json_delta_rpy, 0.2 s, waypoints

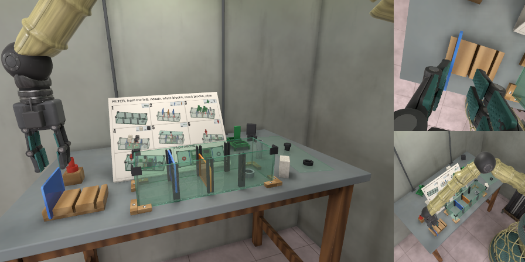R 843 -185 146, 0 -1 -100, -81 -59 1, 38. Base. Camera 337 138 341, 34 -90 -27, -94 -34 -3

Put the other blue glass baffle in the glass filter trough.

{"arm": {"position": {"x": 12.6, "y": 8.9, "z": -6.9}, "rotation": {"roll": 0.1, "pitch": -0.1, "yaw": 0.0}}}
